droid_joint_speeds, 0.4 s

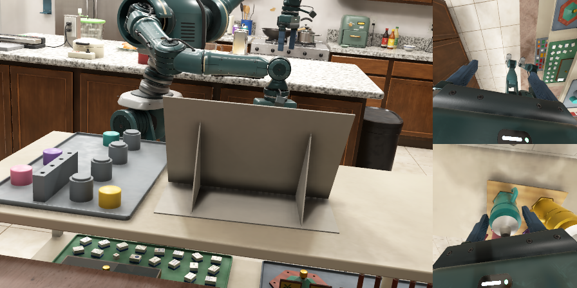R joints 71 40 -69 64 -107 92 69, 576 -324 104, 0 -1 -100, -75 -66 1, 71. L joints -22 127 34 117 123 -80 42, 372 282 310, 0 0 -100, 0 -100 0, 110. Torso joints 448. Base. Camera 1040 -1583 494, -43 85 -29, 88 47 8

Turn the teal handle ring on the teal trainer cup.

[0.00, 0.00, 0.00, -0.01, 0.00, -0.01, 0.00, 0.50, 0.00, 0.00, 0.00, 0.00, 0.00, 0.00, 0.00, 0.00, 0.000, 0.000, 0.000, 0.000]
